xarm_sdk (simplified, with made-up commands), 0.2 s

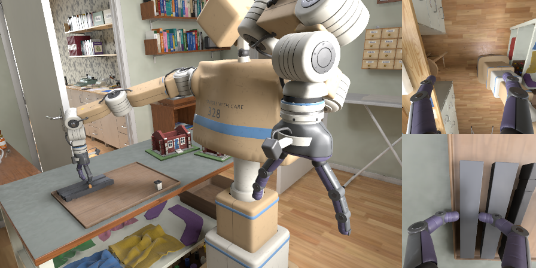R 368 -626 17, 0 0 -100, 1 100 0, 32, tips 0 -25 130, 0 24 131. L 408 391 319, 0 0 -100, 0 -100 0, 126, tips 0 75 146, 0 -74 147. Base. Camera 789 569 575, -67 -68 -30, -70 71 -5
right.set_servo_cartesian([368.4, -625.5, 16.9, 179.9, 0.1, 179.5])
right.set_gripper_position(218)
right.move_thumb(0.0, -25.0, 129.6)
right.move_index(0.0, 23.9, 130.5)
left.set_servo_cartesian([408.2, 390.7, 318.7, -179.9, 0.2, 0.0])
left.set_gripper_position(850)
left.move_thumb(0.0, 74.5, 146.0)
left.move_index(0.0, -74.1, 146.5)
base.move(0.0, 0.0, 0.0)

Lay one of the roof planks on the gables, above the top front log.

right.set_servo_cartesian([367.8, -624.2, 17.4, 179.8, 0.1, 179.5])
right.move_thumb(0.0, -24.9, 129.6)
right.move_index(0.0, 24.1, 130.7)
left.set_servo_cartesian([408.3, 390.6, 318.8, -179.9, 0.2, 0.0])
